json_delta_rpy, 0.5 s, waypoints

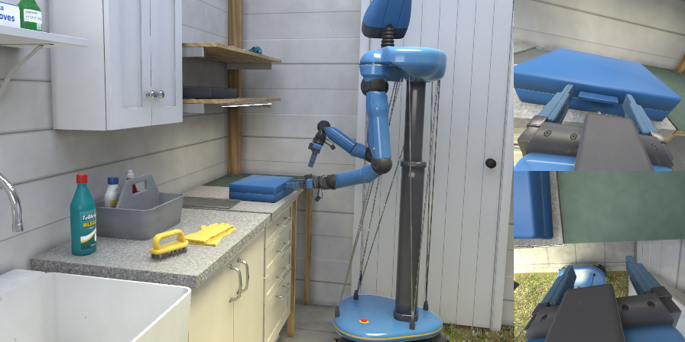R 439 -267 141, 29 4 -95, 13 -99 0, 94. L 488 69 72, 99 -7 -11, -7 -100 -1, 94. Base. Camera -73 2887 538, 25 -96 -14, -97 -26 1

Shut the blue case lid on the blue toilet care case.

{"right": {"position": {"x": -0.3, "y": 0.4, "z": 0.4}}, "left": {"position": {"x": -51.0, "y": 2.3, "z": 33.8}, "rotation": {"roll": 0.4, "pitch": 3.6, "yaw": 0.5}}, "base": {"forward": -0.1, "left": 0.1, "turn_left": 0.0}}
